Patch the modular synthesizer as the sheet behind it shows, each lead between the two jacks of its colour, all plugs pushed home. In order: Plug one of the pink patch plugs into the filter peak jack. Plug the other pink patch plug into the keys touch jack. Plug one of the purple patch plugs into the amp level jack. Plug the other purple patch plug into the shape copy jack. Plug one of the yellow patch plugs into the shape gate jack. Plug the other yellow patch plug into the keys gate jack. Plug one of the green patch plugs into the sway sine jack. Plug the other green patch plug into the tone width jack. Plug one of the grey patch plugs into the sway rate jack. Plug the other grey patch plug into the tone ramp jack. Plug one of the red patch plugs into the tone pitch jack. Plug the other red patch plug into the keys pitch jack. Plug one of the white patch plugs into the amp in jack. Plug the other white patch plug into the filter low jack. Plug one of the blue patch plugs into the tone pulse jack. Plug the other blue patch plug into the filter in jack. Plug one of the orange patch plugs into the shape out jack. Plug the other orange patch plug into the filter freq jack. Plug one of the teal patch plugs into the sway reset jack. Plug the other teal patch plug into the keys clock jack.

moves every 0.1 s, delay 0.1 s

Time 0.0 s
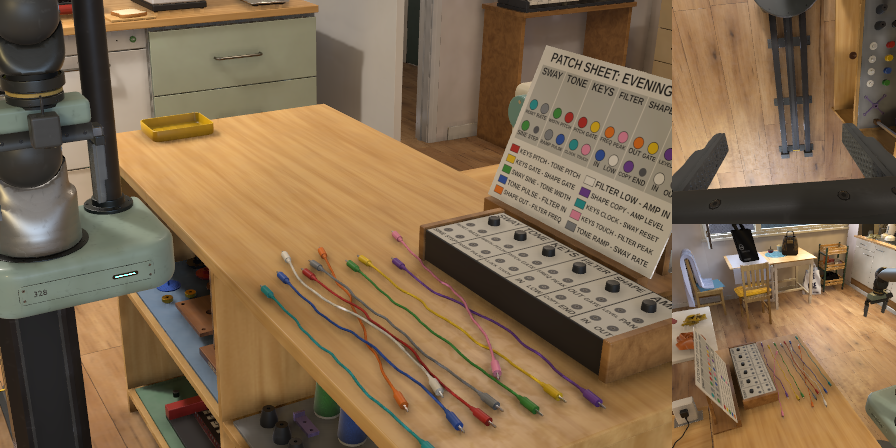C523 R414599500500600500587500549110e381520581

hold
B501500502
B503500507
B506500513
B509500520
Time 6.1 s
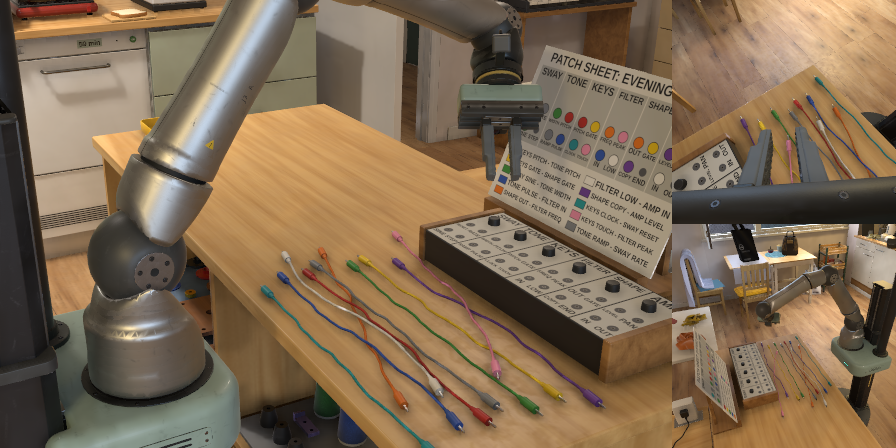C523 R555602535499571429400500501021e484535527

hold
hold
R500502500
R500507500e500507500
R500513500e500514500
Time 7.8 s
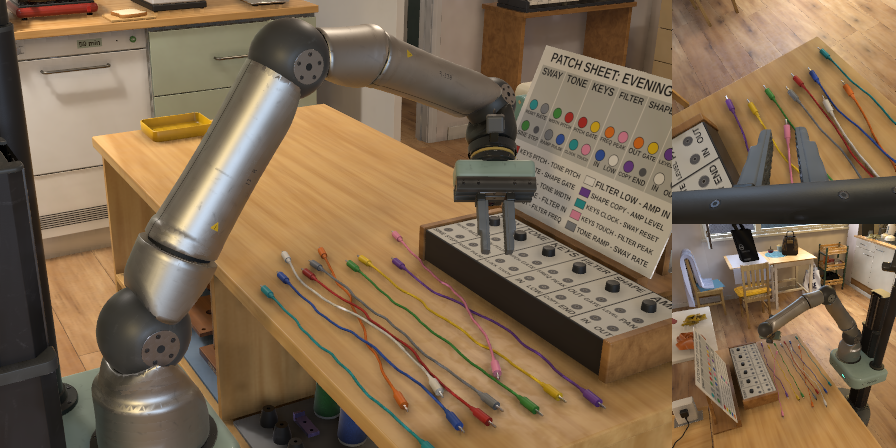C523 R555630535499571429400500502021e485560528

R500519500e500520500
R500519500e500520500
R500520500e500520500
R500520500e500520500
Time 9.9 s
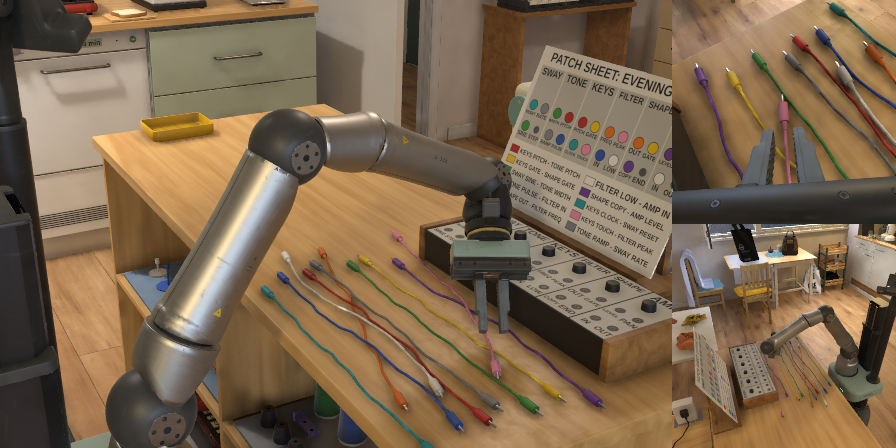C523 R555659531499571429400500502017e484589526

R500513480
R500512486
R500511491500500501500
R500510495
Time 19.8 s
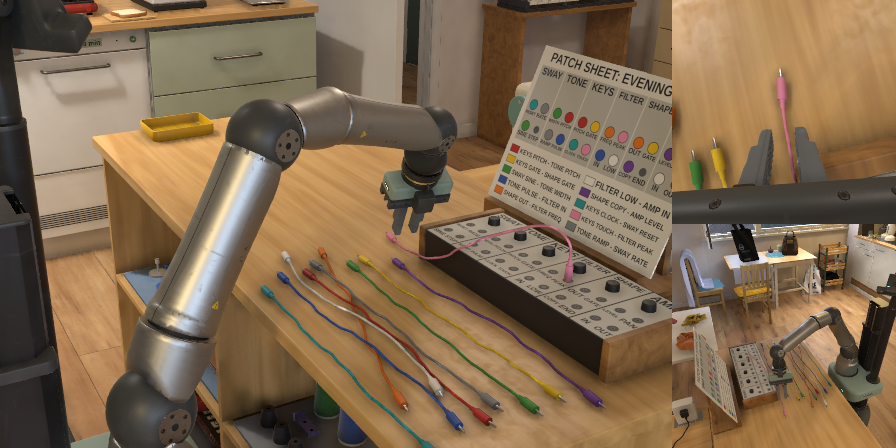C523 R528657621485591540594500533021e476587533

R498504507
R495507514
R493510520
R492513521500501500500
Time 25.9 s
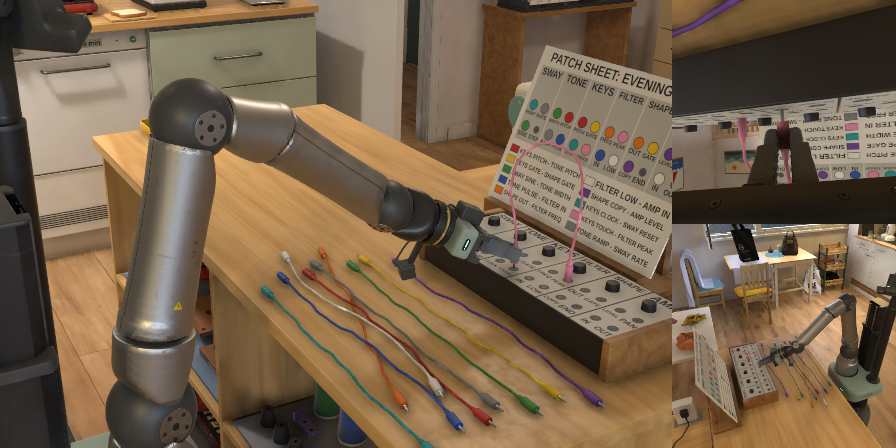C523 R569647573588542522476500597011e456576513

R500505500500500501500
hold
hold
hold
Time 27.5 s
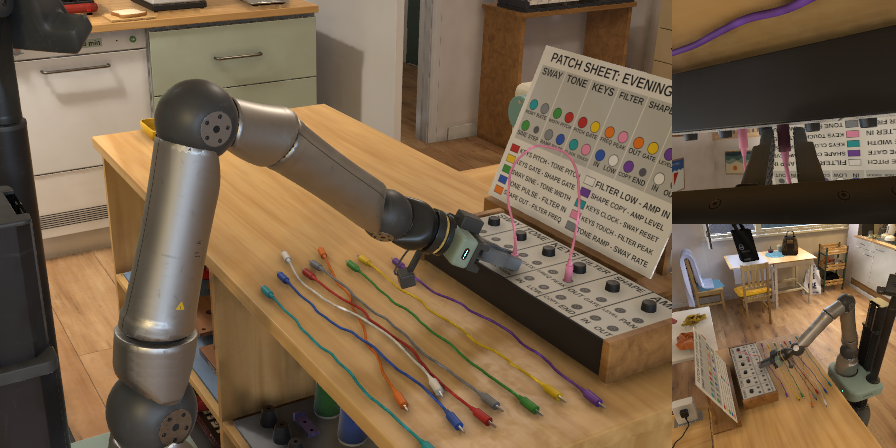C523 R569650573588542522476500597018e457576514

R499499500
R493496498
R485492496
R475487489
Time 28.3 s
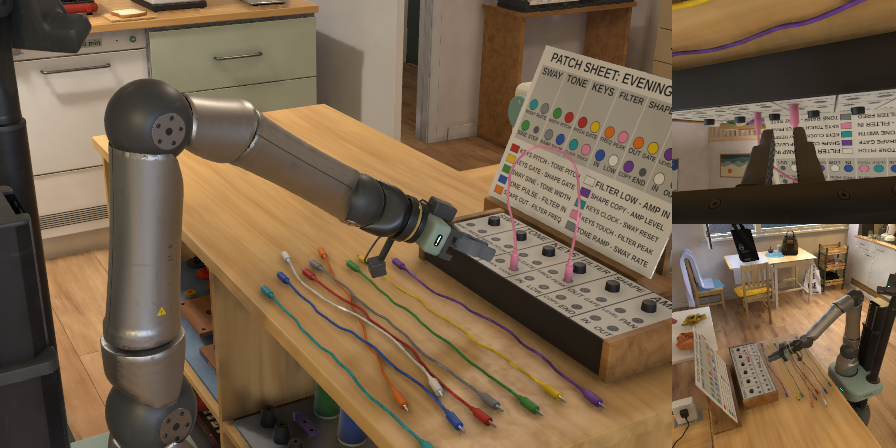C523 R557643566585547523472505596018e445573503

R500495484490492505500
R502497487489492506500
R504499490489491505500
R506500491489491505500
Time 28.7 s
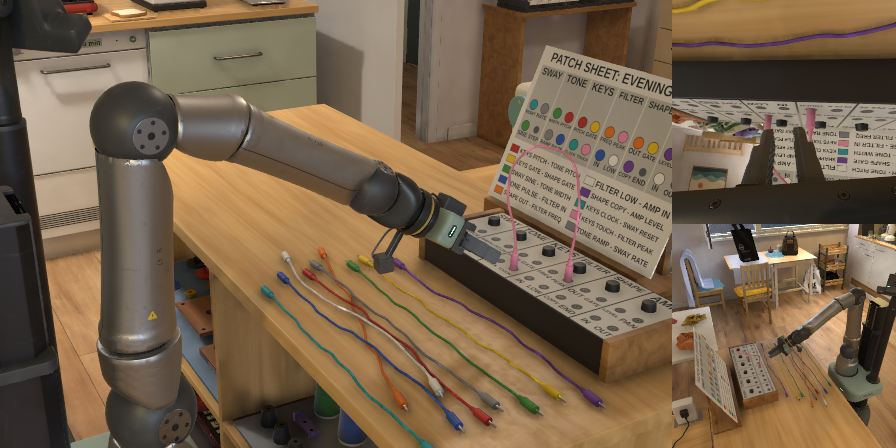C523 R558642559578557525460517590018e442573498

R506500490489491505500
R506501491488491506500
R507502488486489507500
R508503487484487508500
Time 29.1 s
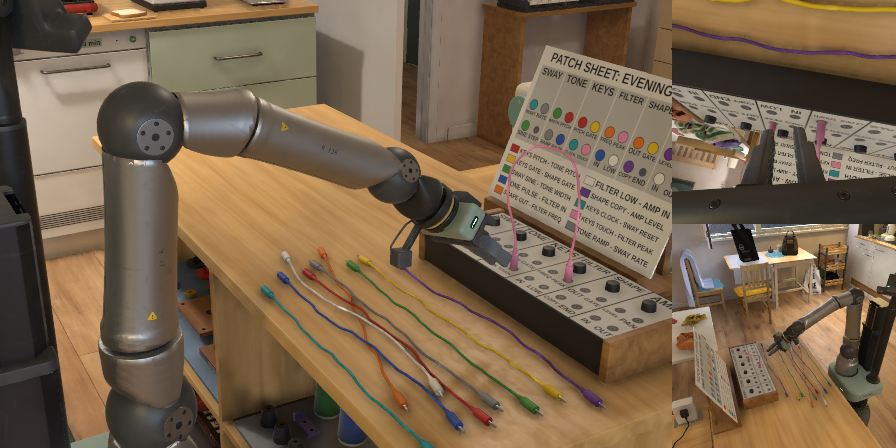C523 R560642555570567524446528579018e444573499

R509502485482486509500
R511503483479483511500
R512504480477481512503
R512505478476481512500
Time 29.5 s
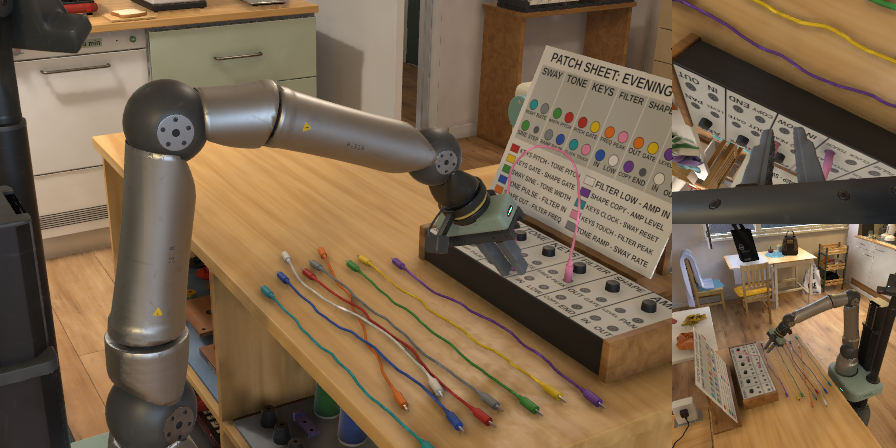C523 R565643548554583517425538554018e450574504

R511504477475481512500
R511505477475480512500
R511505476475480512500
R510505475476481512500
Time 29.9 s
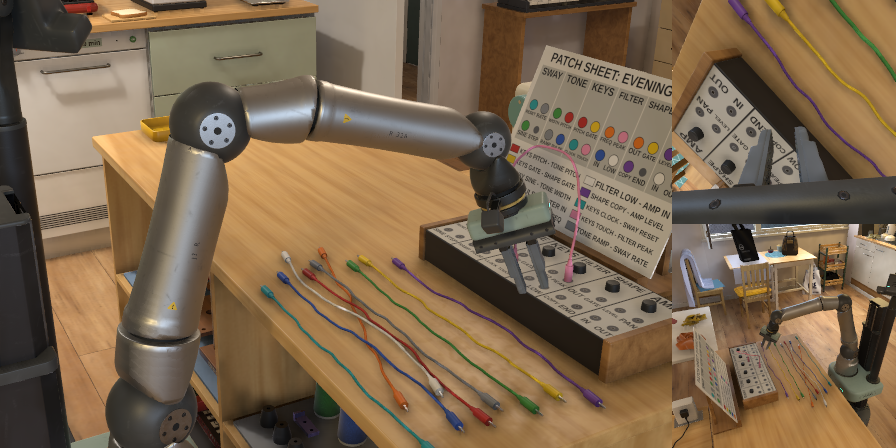C523 R570645538535594497408535514021e462577514

R509506475476481512500
R509508474475481512500e522512519
R510511474476482511500e520512519
R510516472478483510500
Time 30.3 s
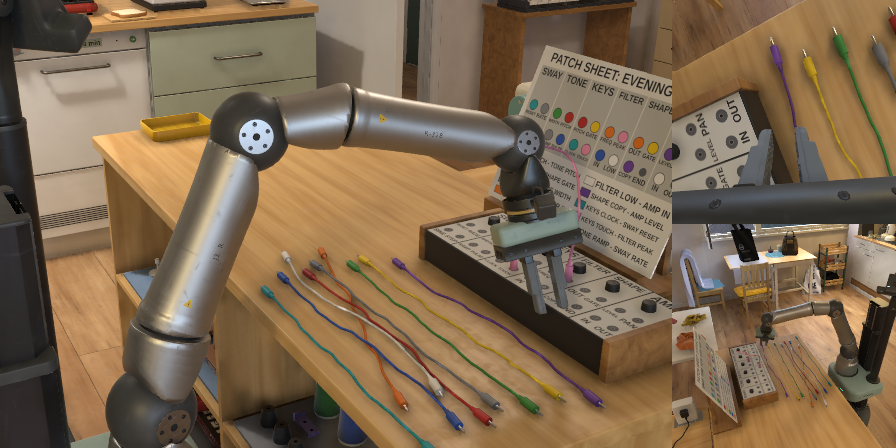C523 R574648526523593470404516476021e472582522

R509520473482486508500
R507520481490493505500
R504516490497498501500
R501509496
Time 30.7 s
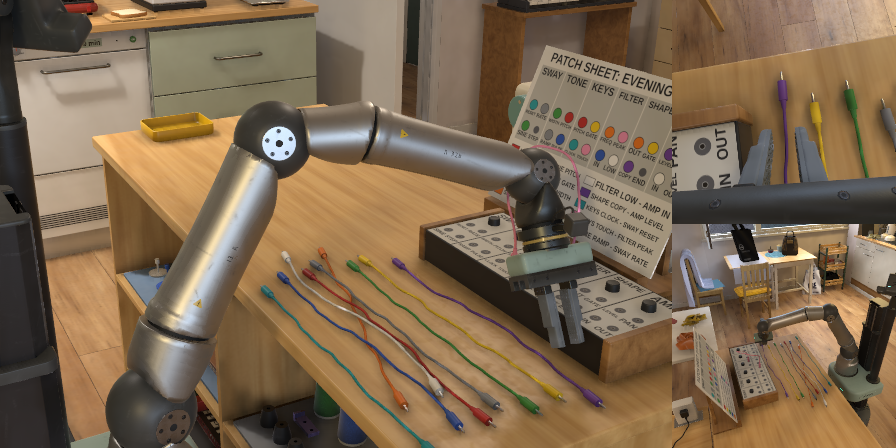C523 R578656517520587454409499459021e479586526

hold
R500500500500500500500
hold
R501500499
R502502497
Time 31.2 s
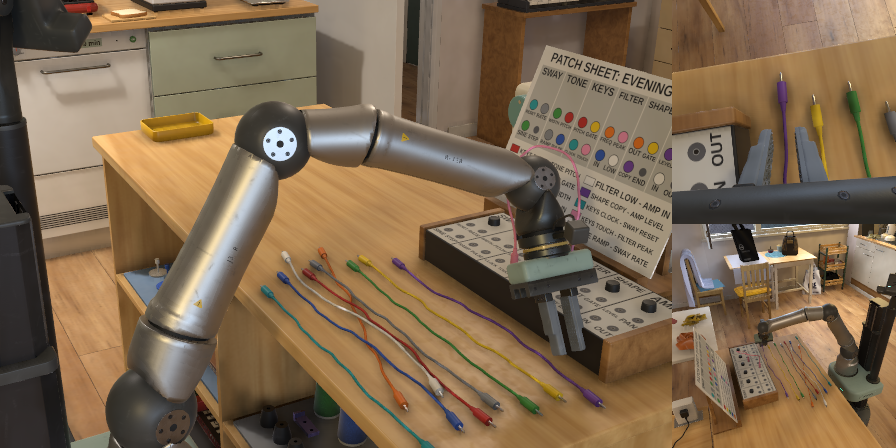C523 R578657516520587454409500459021e479586526

R503505492
R506508485
R508511481
R509513480500501500500
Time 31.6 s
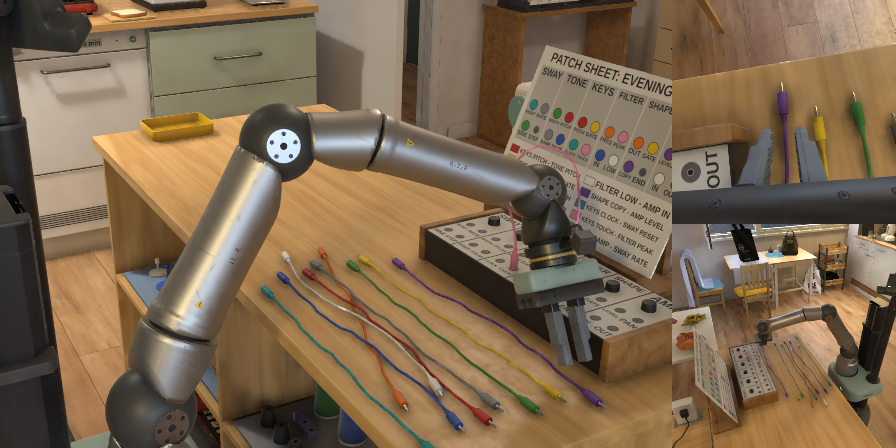C523 R580660511520587454409500459021e481587526

R507513483
R505512487
R503510492
R502509496
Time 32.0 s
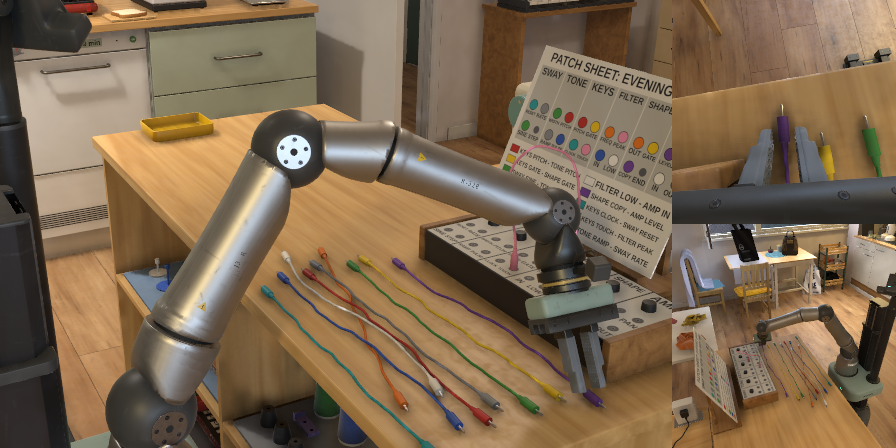C523 R583666505520587454408500460021e485588524

R501507498
R501504499
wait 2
R501503499500500500480
hold
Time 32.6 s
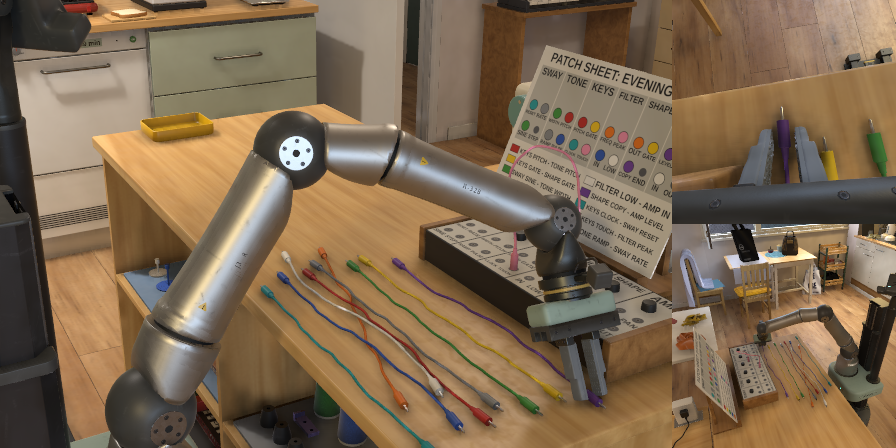C523 R583667504520587454408500460021e486589524

hold
hold
R500501499
R500493500
R500482501502502500500
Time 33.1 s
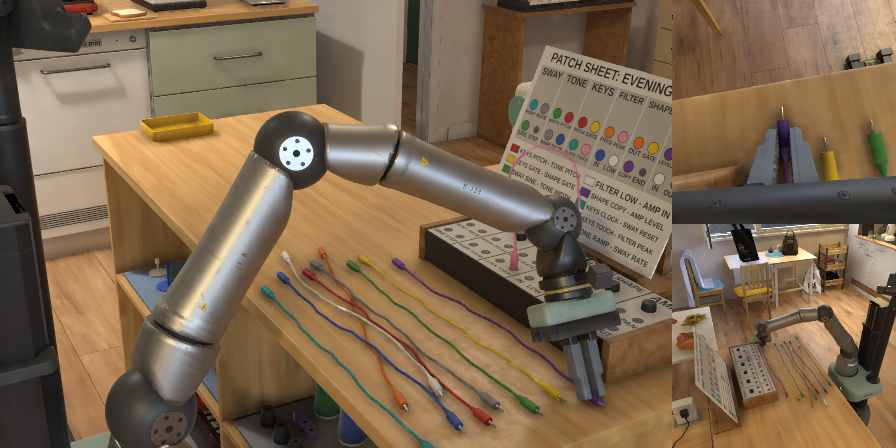C523 R583667504520587454408500460011e486589524

R501472504509506497500
R501468507516511494500
R501471509522516492500
R502476511526518492500
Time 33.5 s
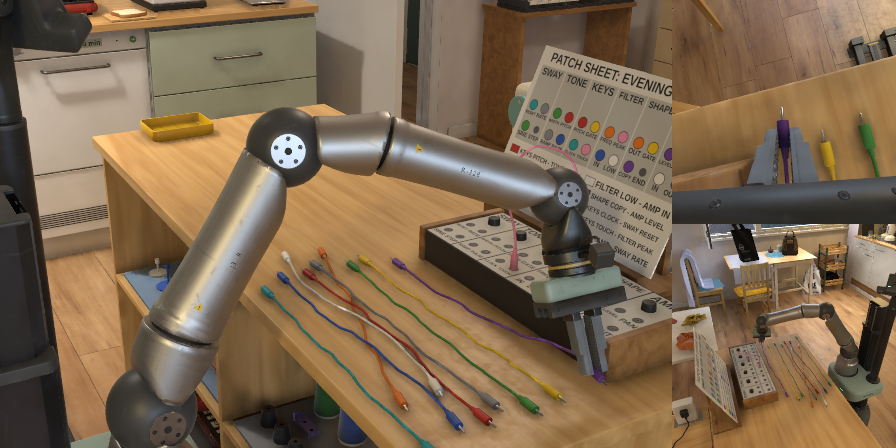C523 R583656505520591464405509469011e483586520

R501479511527519491500
R500480513527519491500
R499483514526519491500
R499487514526519491500
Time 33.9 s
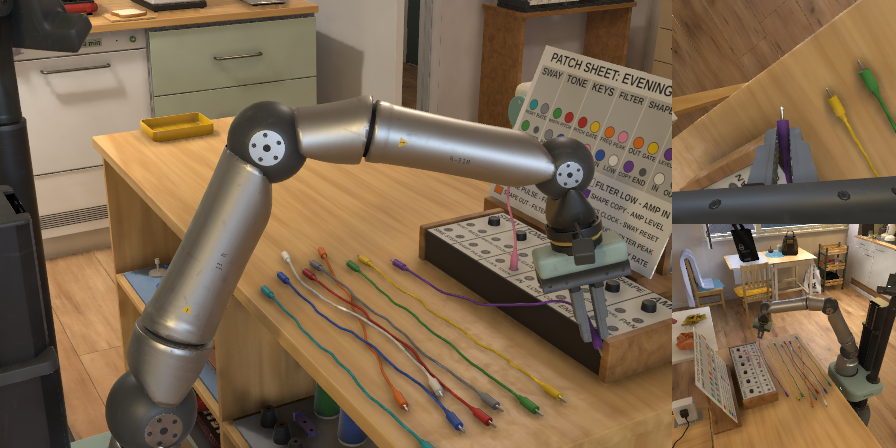C523 R584647511527596495404527504011e478582512

R497490515527518491500
R497492514527519490500
R496494514527519490500
R496496514526518491500
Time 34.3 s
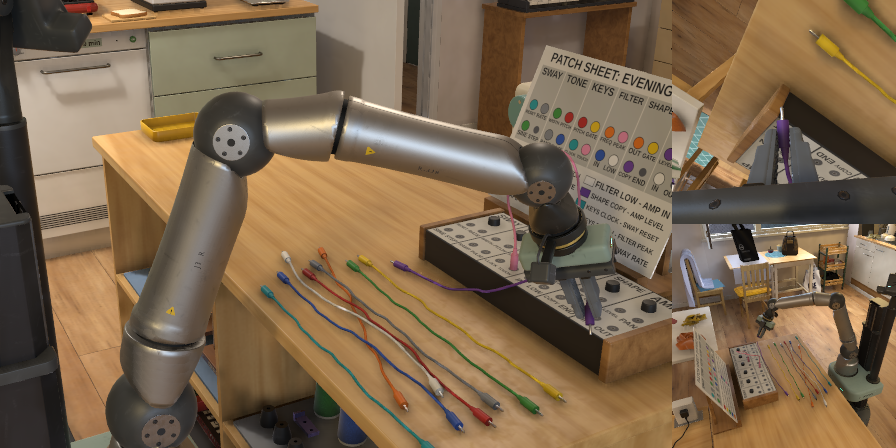C523 R583642517543588523415530543011e468578506

R496497514526518491500
R498498514526518491500
R500499513524517492500
R504500513522516492500
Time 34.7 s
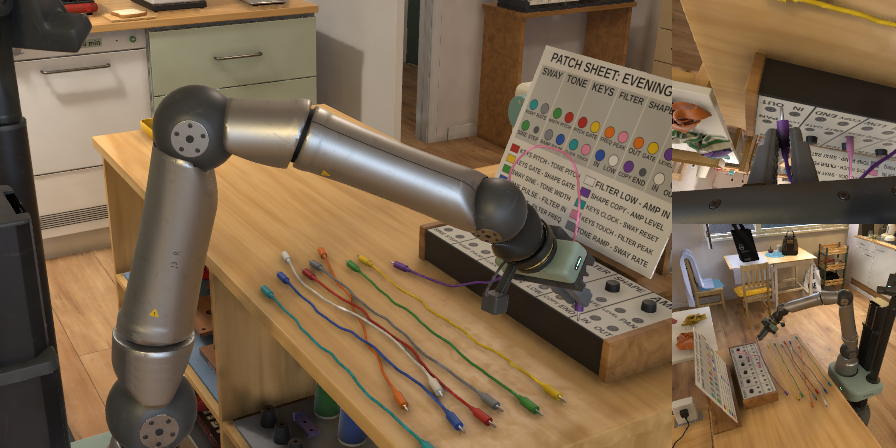C523 R581640523562567540435516574011e458575501

R518504519517512494500
R534508526510507497500
R538509526504503499500
R530506519e528510516
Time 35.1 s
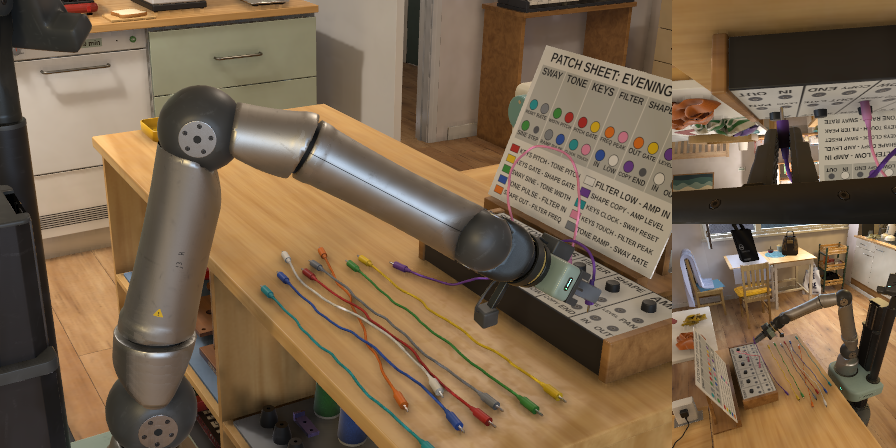C523 R589642532575552542451500587011e463576504

R523504514501500499500
R517502510
R510500504
hold
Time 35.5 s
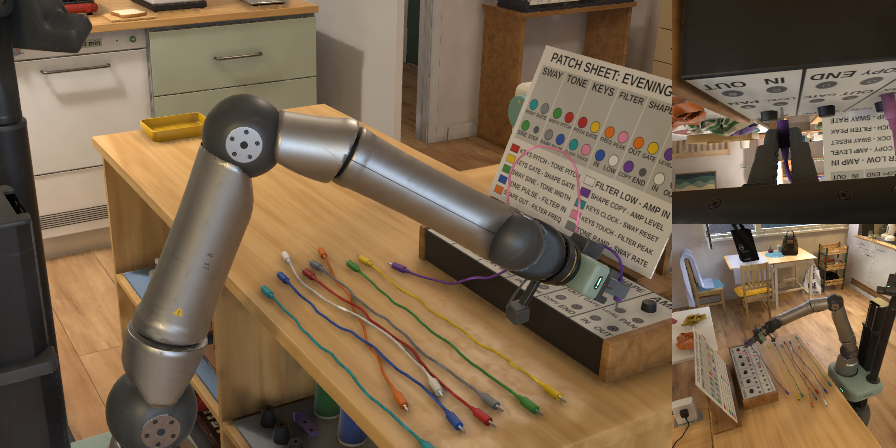C523 R600645538575550542452500587011e473580509

hold
R500500500
hold
hold
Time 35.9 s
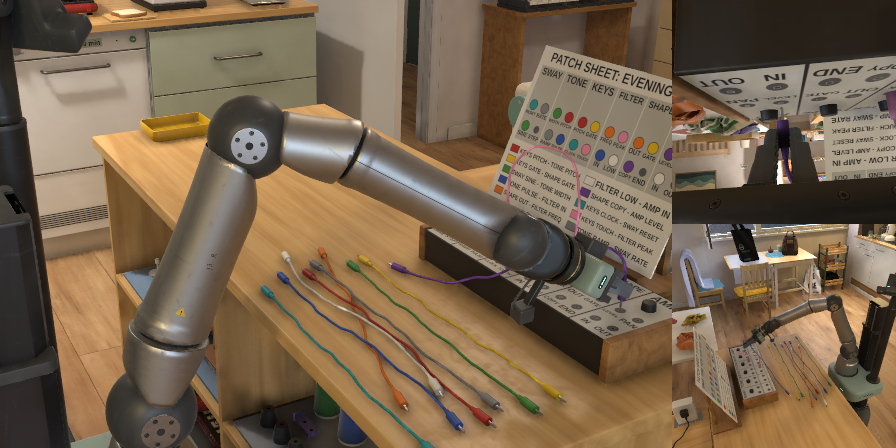C523 R601645539575550542452500587011e473580509

R500502500
R501504500
R501505500
R500506500
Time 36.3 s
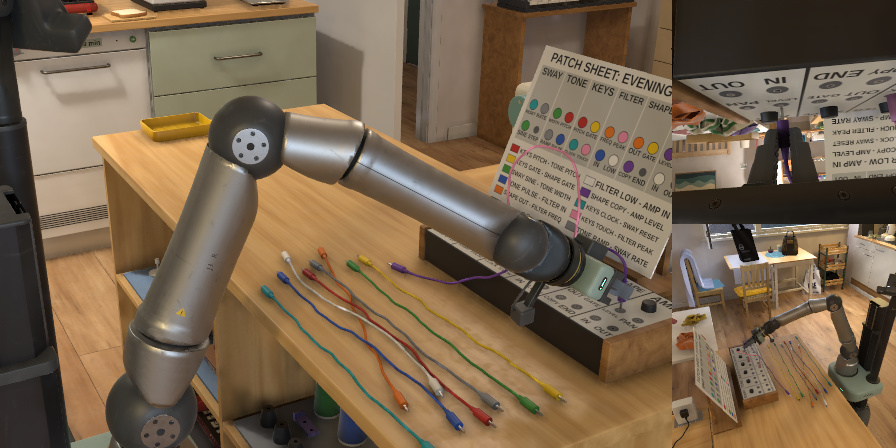C523 R601646539575550542452500587011e474580509

R499506500
R500506500
R500505500
hold
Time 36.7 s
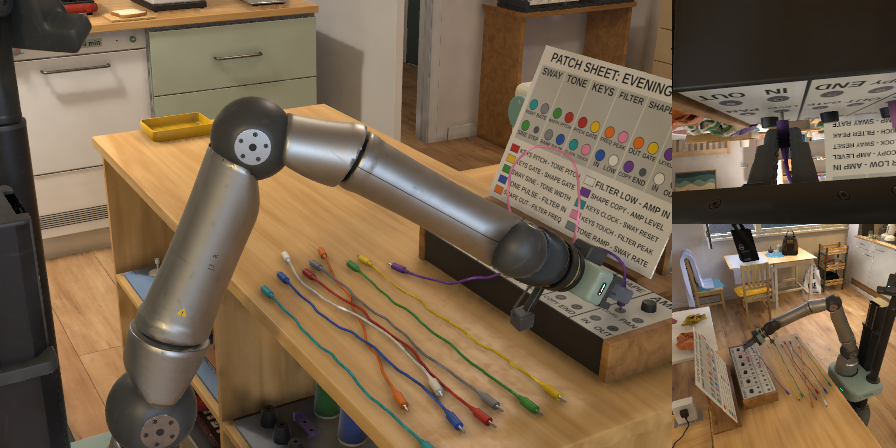C523 R601647539576550542451499587011e474580509

hold
hold
R500506500
R500511500
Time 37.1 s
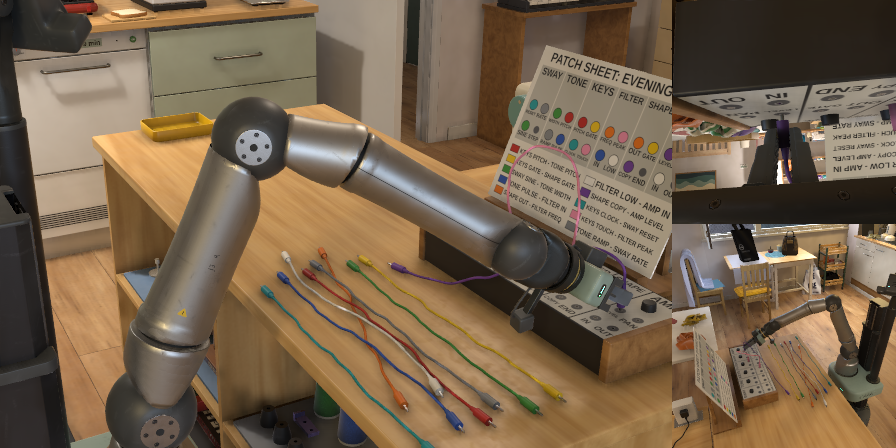C523 R601648539576550542451499587011e475580509

R501514500
R501515500
R501513500
hold
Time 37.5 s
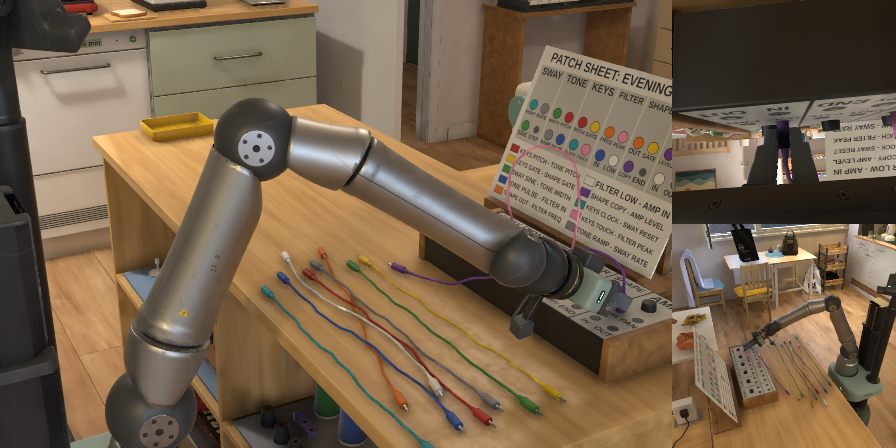C523 R601649539576548543451500587011e476581509

hold
R500507500
R500504500498500502510
R500503500498500502507
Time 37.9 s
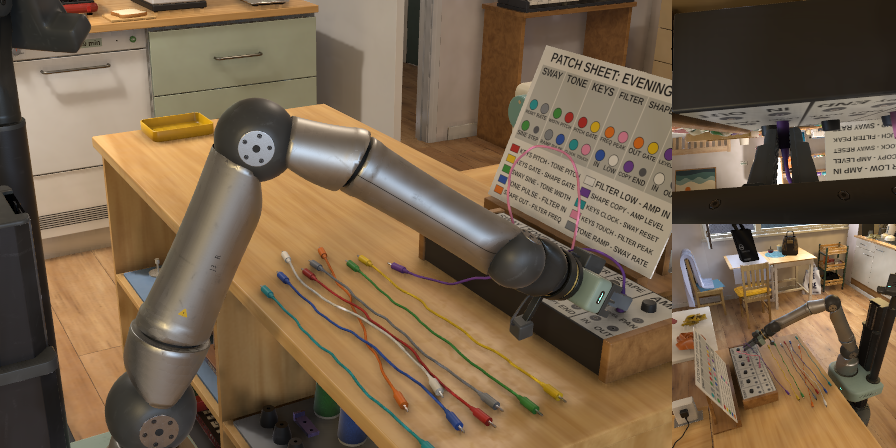C523 R601649539576548543451500587011e476581509

hold
R500499500
R499499499
R495496497
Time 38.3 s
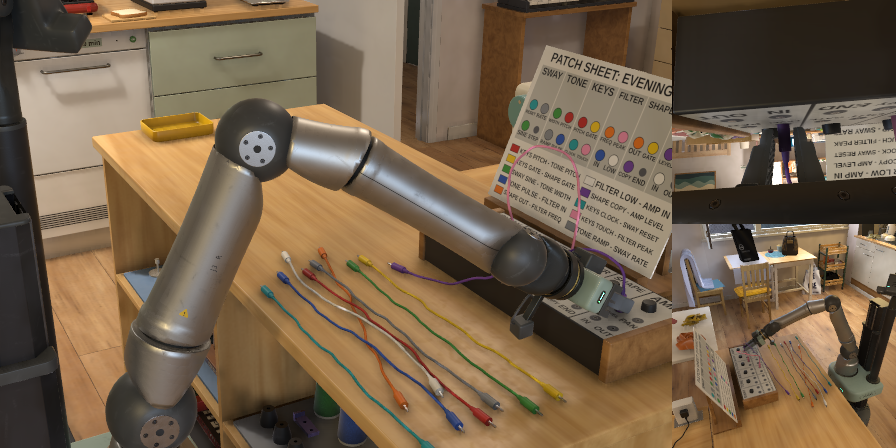C523 R601650539576550542451500587018e476581510

R488492494
R479486489
R471481486
R460476485501501501500
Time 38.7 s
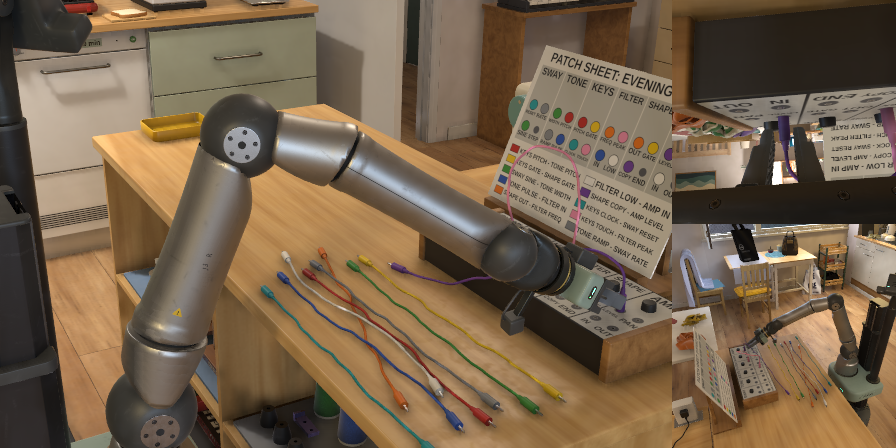C523 R596647536576550542451500587018e470578507

R454476489501502503500
R462483500501504507500
R476493510502506511500
R482498515502507512500
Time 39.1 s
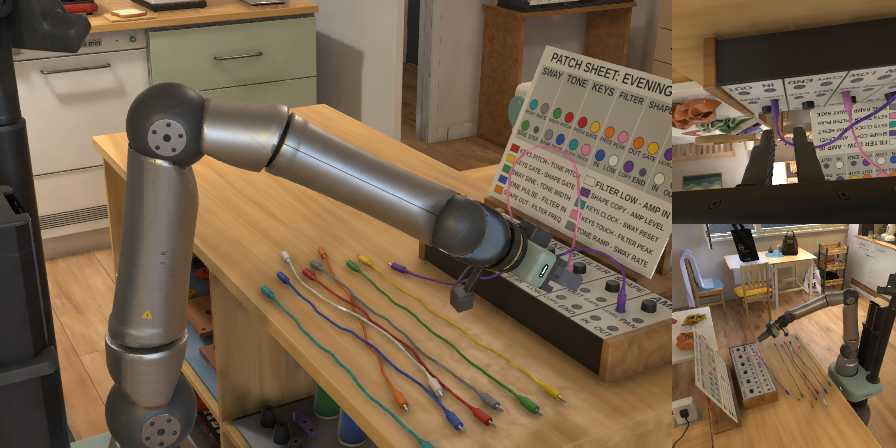C523 R578637532574553540454497589018e451574500

R483498516502508513500
R486500519503510515500
R489503519503512516500
R488504521504512518500
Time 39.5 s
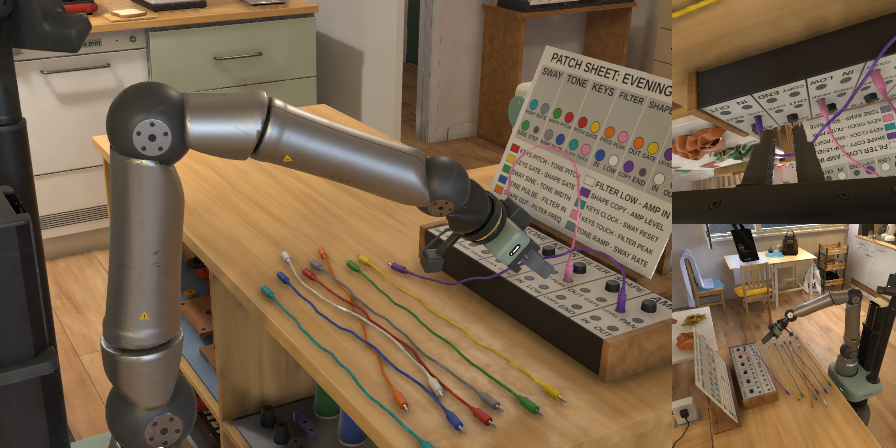C523 R571636539567566534468485593018e447573499

R485505525505514522500
R483506529505517525503
R482507530505517526500
R481507530505517526500
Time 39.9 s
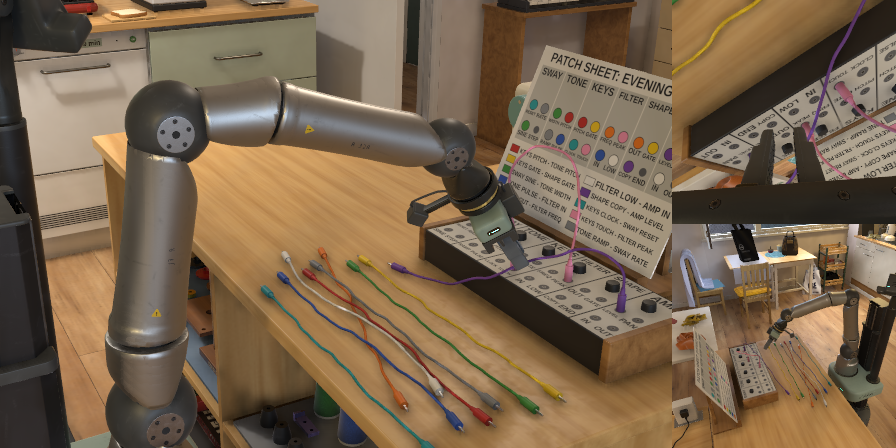C523 R564638550549583526495473596021e452574504

R480507530505517525500
R480508530505516525500
R479508530506516525500
R478509531506516526500
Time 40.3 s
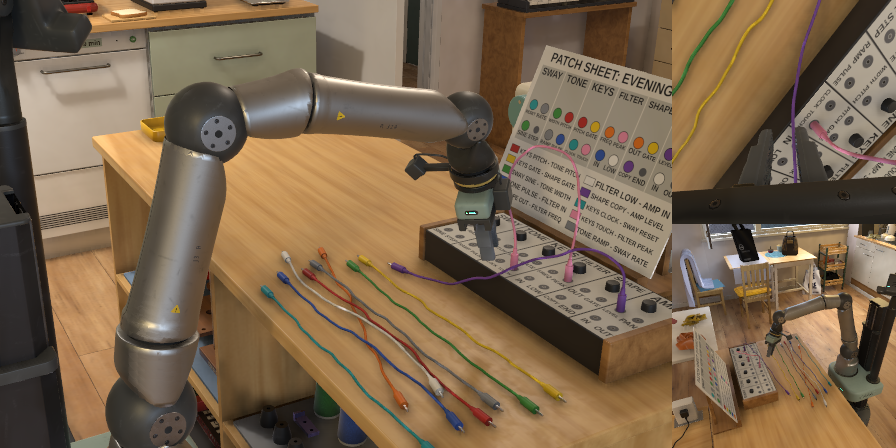C523 R556641563520595523530472591021e462577511

R477508530505516526500
R477509530505516525500
R476510530505517525500
R476514530505515524500
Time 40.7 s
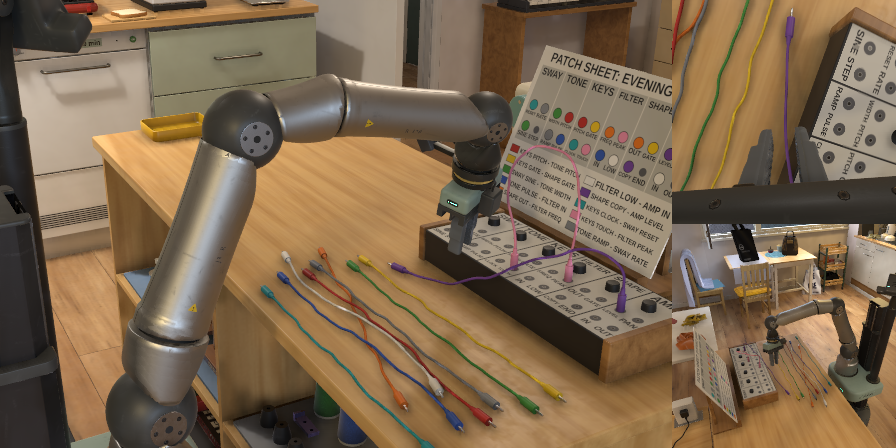C523 R545645576489595529561483577021e471581518

R477521530504512519500
R480524525503509513500
R487521516502504506500
R494515507
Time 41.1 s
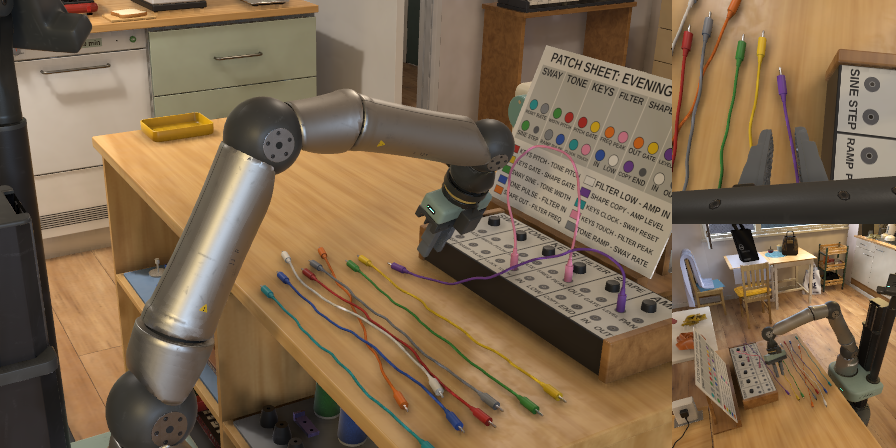C523 R535653589469587538577500563021e476584523

hold
hold
hold
hold
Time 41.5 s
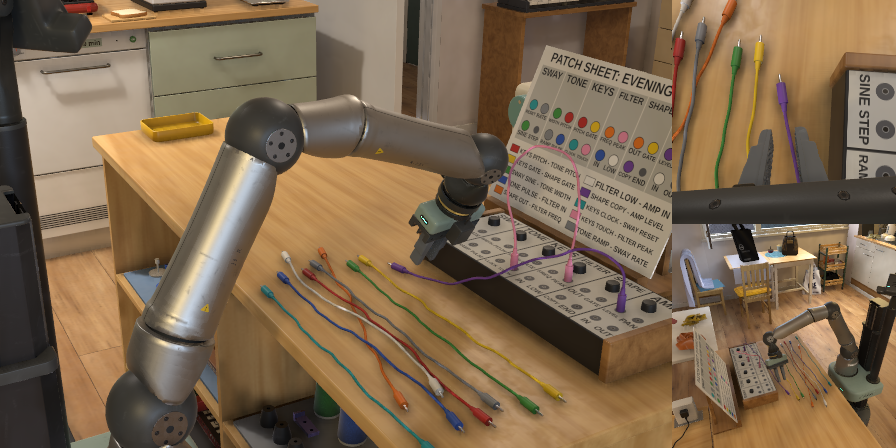C523 R534657591468587539578500563021e477584524

R498502503
R495504506
R490508512500498500500
R487511516500497500500
R486513518500496500500
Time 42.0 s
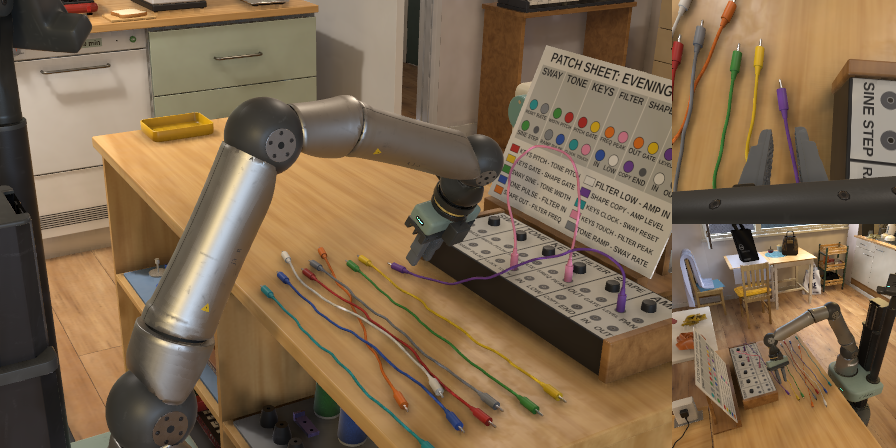C523 R532659593468587539577500564021e476584525

R488512515500497500500
R491512511500498500500
R494511507
R496509504
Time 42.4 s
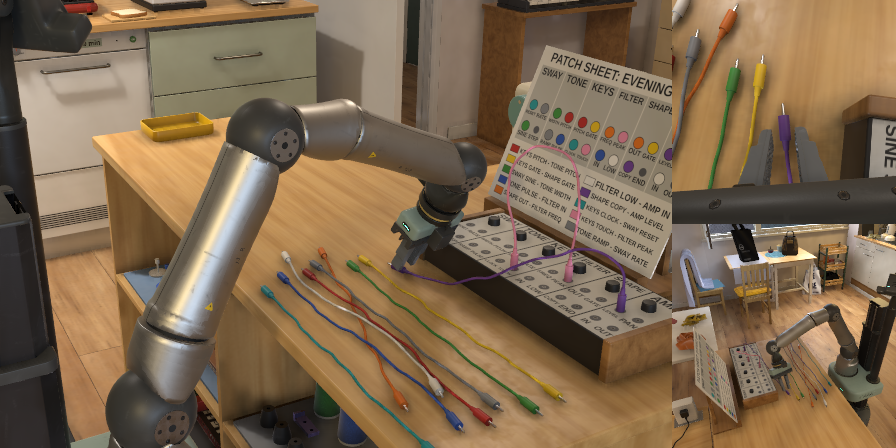C523 R526664600466587537574500567021e477586528

R497507503
R499504501
hold
hold
R500502501500500500480
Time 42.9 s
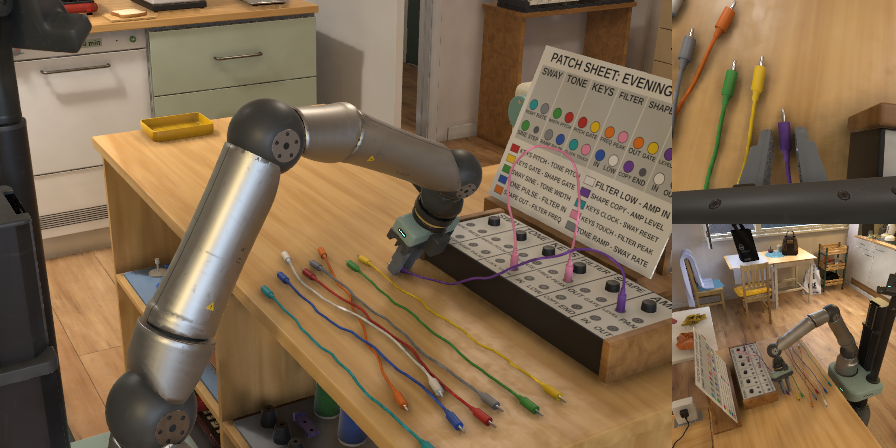C523 R525667601466587537574500567021e477586529

hold
hold
hold
R500498500
R500489500
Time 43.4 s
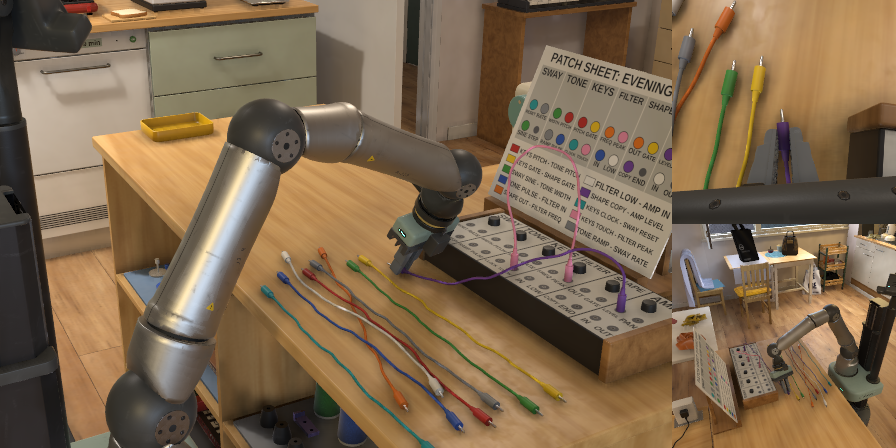C523 R525667601466586537574500567011e477586529

R501473500500499499500
R502458499500497496500
R506449495500493491500
R511447488499488484500
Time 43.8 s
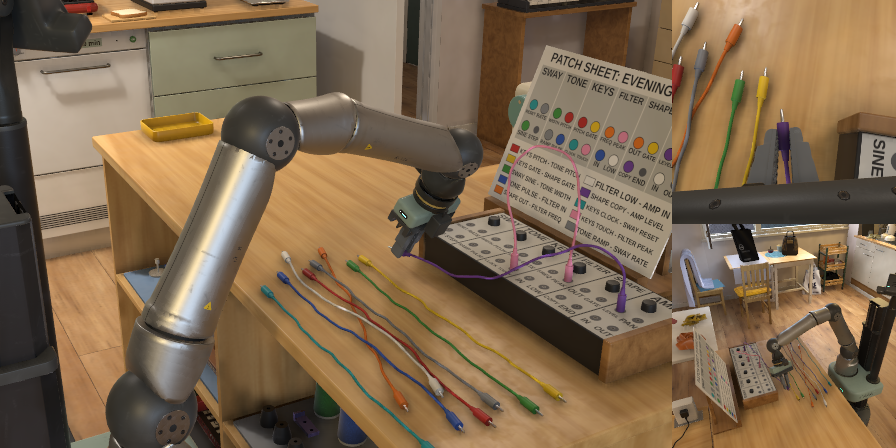C523 R526656601468587536573498569011e474584527

R517452481499485480500
R522458474499484478500
R527467468499483476500
R528475465499483475500
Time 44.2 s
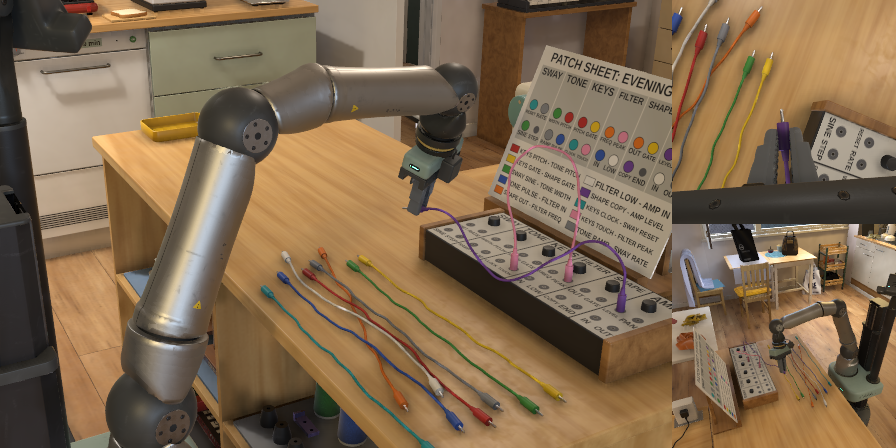C523 R533635593487594531553481582011e468580521

R529479462499483475500
R529481461499483475500
R528482461499482475500
R528483460498482475500
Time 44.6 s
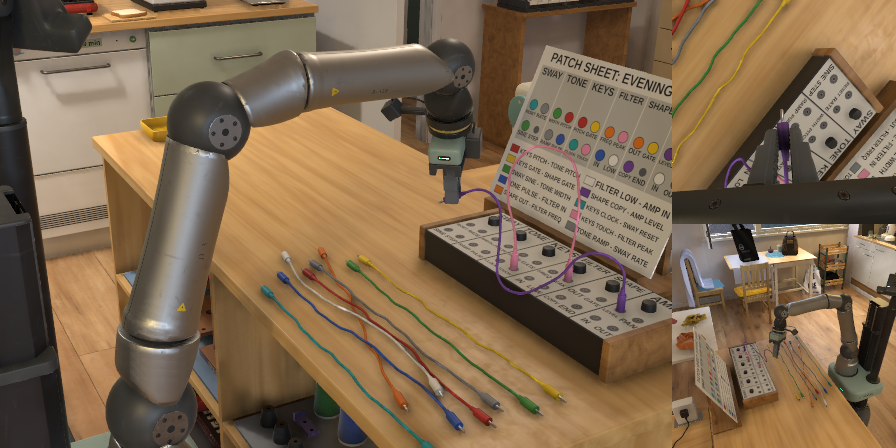C523 R546625577515594530519467592011e460576512

R528483460499483475500
R527483460499483475500
R526485460499483475500
R526487460499482475500
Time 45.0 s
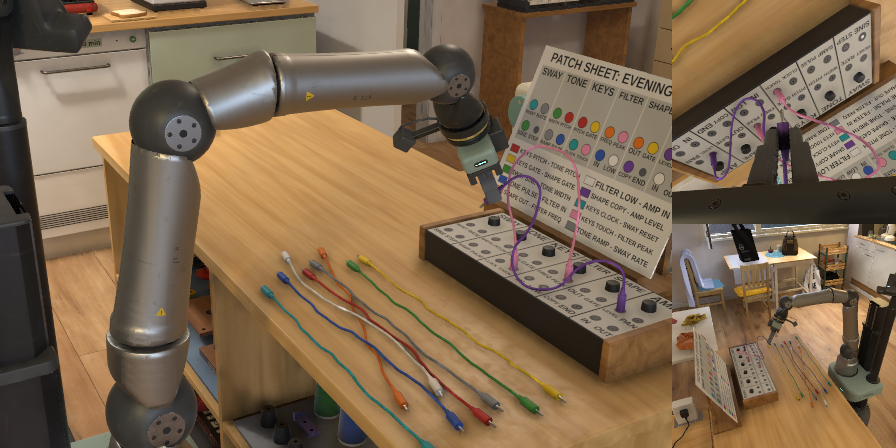C523 R558617560540584537481468593011e451574503

R524495462499482476500
R521508467499484478500
R517520473499485479500
R509531484499487481500
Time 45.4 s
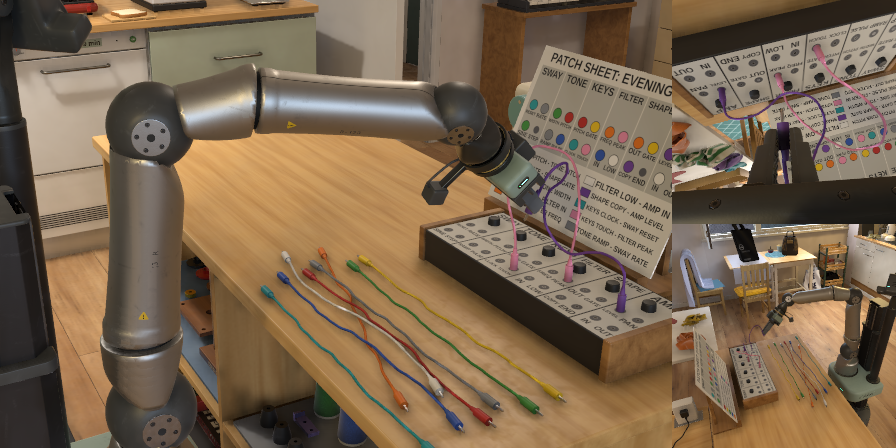C523 R569616543556567549449482584011e447573499

R503539493499488483500
R506544502499491487500
R513548511499495492500
R517540518
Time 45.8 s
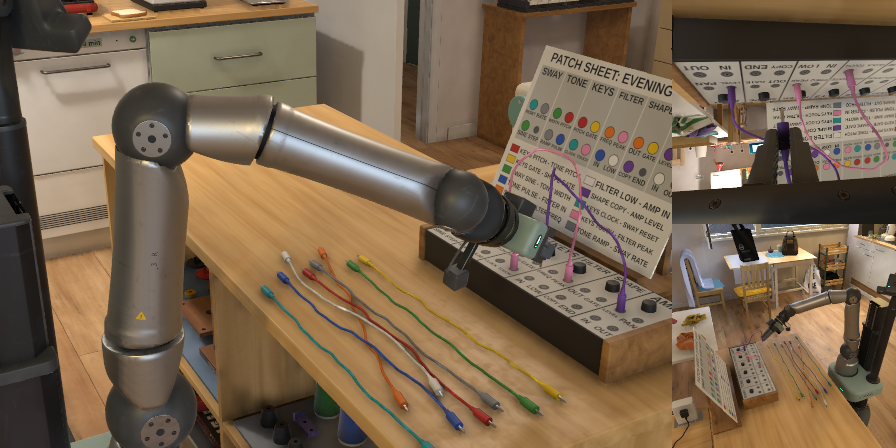C523 R572632539562552559432497573011e450574499

R519523519500499499500
R517511517
R514507514
R508503509
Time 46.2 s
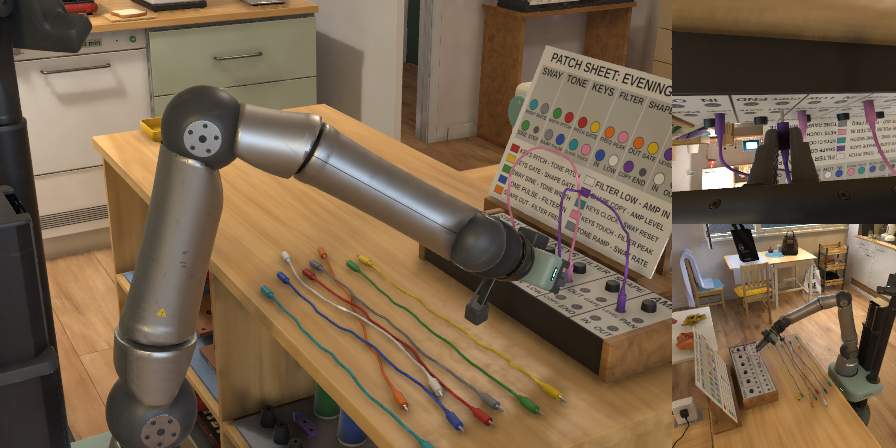C523 R580644547562551560431499572011e462576505

R503501504
hold
hold
hold
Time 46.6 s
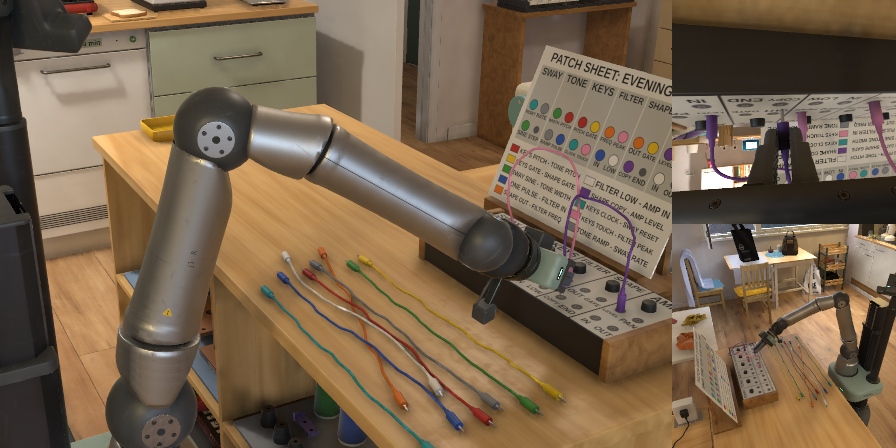C523 R582645549562551560431499572011e464577506

hold
hold
hold
R501502499
R501505499
